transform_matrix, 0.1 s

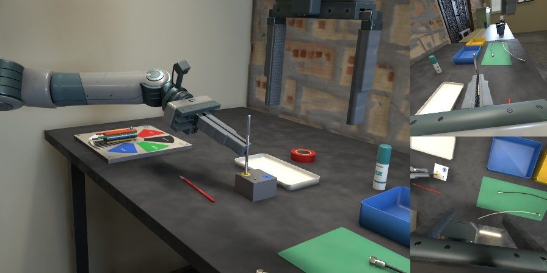R 625 -201 229, 0 0 -100, 0 -100 0, 128. L 717 14 95, 18 -92 -34, -98 -19 0, 5. Camera 131 -545 343, 63 73 -27, 76 -65 4
right matrix: 1.000 -0.001 -0.002 0.625 -0.001 -1.000 0.000 -0.201 -0.002 0.000 -1.000 0.229; gripper: 0.128
left matrix: 0.065 -0.982 0.176 0.717 -0.336 -0.187 -0.923 0.014 0.940 0.001 -0.342 0.095; gripper: 0.005

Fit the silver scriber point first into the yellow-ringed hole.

right matrix: 1.000 -0.001 -0.001 0.625 -0.001 -1.000 0.000 -0.202 -0.001 0.000 -1.000 0.229
left matrix: 0.065 -0.982 0.176 0.717 -0.336 -0.187 -0.923 0.014 0.940 0.001 -0.342 0.089; gripper: 0.000
